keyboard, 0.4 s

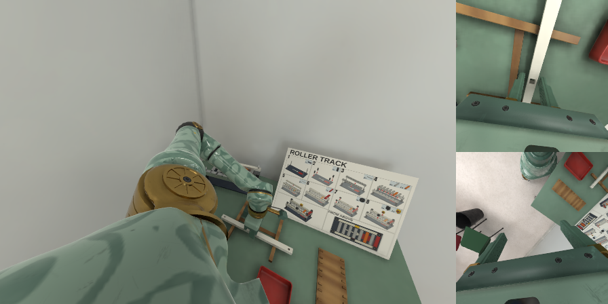R 351 88 -143, 0 100 0, -31 0 95, 110. L 102 575 343, 0 100 0, -49 0 -87, 29. Base. Head 72 32. Camera 1406, 0 53 85, 100 0 0

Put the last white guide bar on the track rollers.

L> f1 s1 x29
